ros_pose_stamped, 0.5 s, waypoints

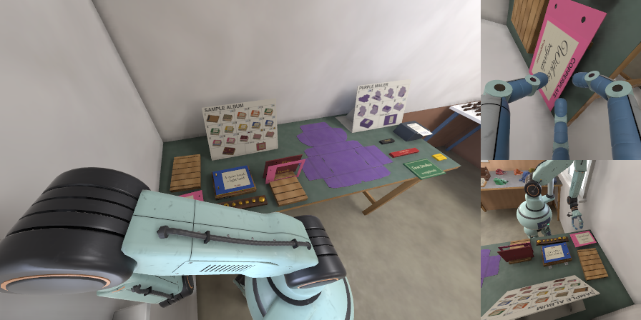R 348 181 63, 75 -32 -57, -46 36 -81, 36, tips 0 -27 146, 22 13 147, -22 13 146. Base. Head -43 50. Camera 27 157 731, 47 -45 -76, -69 -73 0
pose: {position: {x: 0.3476, y: 0.1808, z: 0.0629}, orientation: {x: -0.430, y: 0.776, z: -0.365, w: 0.283}}
gripper: {position: 0.0363}
thumb: {thumb_x: 0.0000, thumb_y: -0.0270, thumb_z: 0.1464}
index: {index_x: 0.0223, index_y: 0.0125, index_z: 0.1466}
middle: {middle_x: -0.0224, middle_y: 0.0128, middle_z: 0.1464}
base: {forward: 0.0000, left: 0.0000, turn_left: 0.000}
head: {pan: -0.757, tilt: 0.865}

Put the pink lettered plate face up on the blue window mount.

pose: {position: {x: 0.3677, y: 0.1653, z: 0.0924}, orientation: {x: -0.059, y: 0.934, z: -0.163, w: 0.312}}
gripper: {position: 0.1421}
thumb: {thumb_x: 0.0000, thumb_y: -0.0946, thumb_z: 0.1393}
index: {index_x: 0.0846, index_y: 0.0490, index_z: 0.1368}
middle: {middle_x: -0.0846, middle_y: 0.0492, middle_z: 0.1366}
base: {forward: -0.0009, left: 0.0000, turn_left: 0.000}
head: {pan: -0.755, tilt: 0.865}
